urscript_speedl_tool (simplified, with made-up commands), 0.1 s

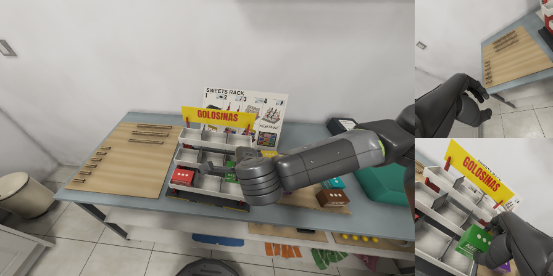R 102 415 293, 3 98 20, 18 -20 96, 28, tips 15 17 125, 15 75 125, 6 45 63, -10 43 56, -22 41 51. L -461 319 124, 0 100 0, 20 0 -98, 18, tips 13 -29 124, 21 -62 125, 4 -62 125, -10 -40 66, -22 -39 60. Base. Camera 610, 0 68 73, 100 0 0

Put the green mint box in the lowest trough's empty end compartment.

right: speedl(in_tool([0.003, -0.014, 0.056, 0.00, 0.00, 0.00]), a=5)
right: rq_move(222)
right: set_thumb([0.000, 0.000, 0.000])
right: set_index([0.000, 0.000, 0.000])
right: set_middle([0.000, 0.000, 0.000])
right: set_ring([0.000, 0.000, 0.000])
right: set_little([0.000, 0.000, 0.000])
left: speedl(in_tool([0.005, -0.002, -0.001, 0.00, 0.00, 0.00]), a=5)
left: rq_move(206)
left: set_thumb([0.000, 0.000, 0.000])
left: set_index([0.000, 0.000, 0.000])
left: set_middle([0.000, 0.000, 0.000])
left: set_ring([0.000, 0.000, 0.000])
left: set_little([0.000, 0.000, 0.000])
set_base([0.000, 0.000, 0.00])
